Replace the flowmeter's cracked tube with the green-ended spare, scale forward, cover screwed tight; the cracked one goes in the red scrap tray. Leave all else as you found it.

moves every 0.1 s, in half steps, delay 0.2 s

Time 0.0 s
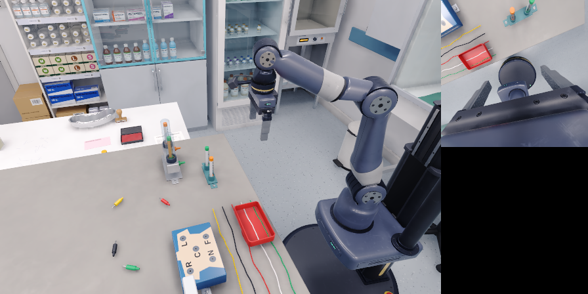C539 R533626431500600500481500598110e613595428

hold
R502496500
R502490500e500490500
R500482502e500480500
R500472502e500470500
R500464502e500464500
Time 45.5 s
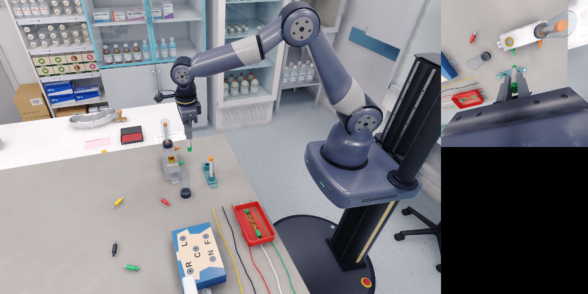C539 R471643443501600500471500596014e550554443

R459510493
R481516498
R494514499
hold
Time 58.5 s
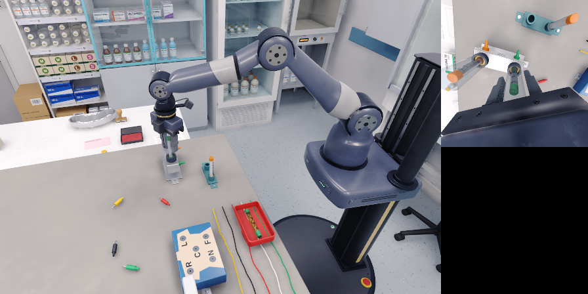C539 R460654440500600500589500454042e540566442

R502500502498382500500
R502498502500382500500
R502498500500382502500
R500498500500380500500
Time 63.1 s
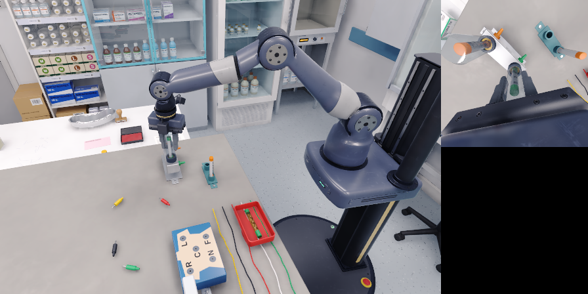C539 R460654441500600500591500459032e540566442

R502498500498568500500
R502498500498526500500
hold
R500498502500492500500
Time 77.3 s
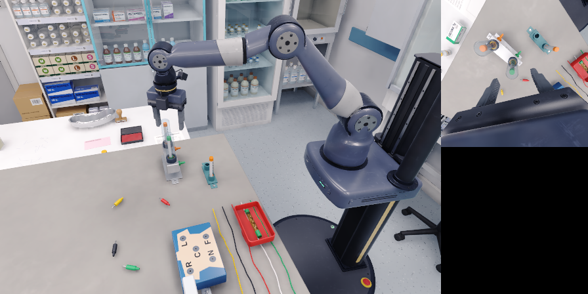C539 R465628442500600500597500475070e551553443

R544480513
R522490507
hold
hold
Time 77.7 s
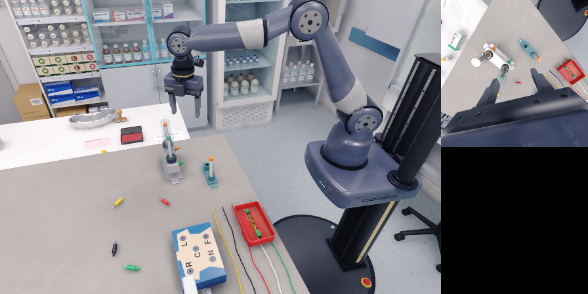C539 R477622445500600500597500476070e560545444

hold
hold
hold
hold
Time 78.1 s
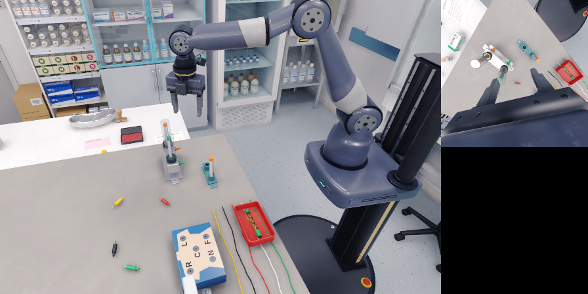C539 R477622446500600500597500475070e560545444

hold
hold
hold
hold
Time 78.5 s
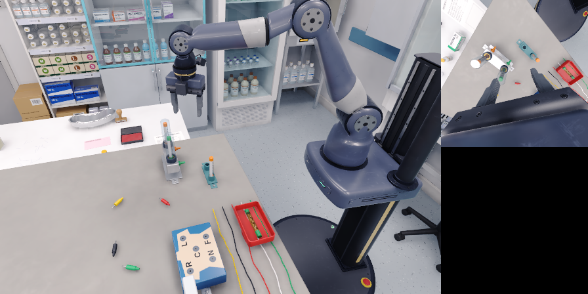C539 R477622446500600500597500476070e560545444

hold
hold
hold
hold
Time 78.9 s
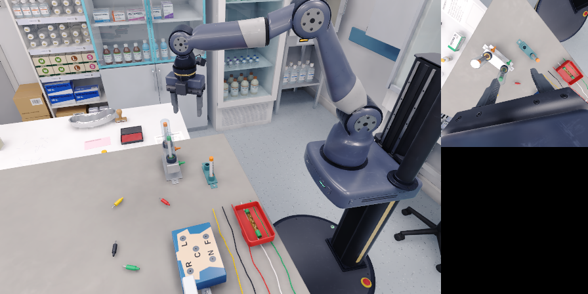C539 R477622446500600500597500475070e560545444

done
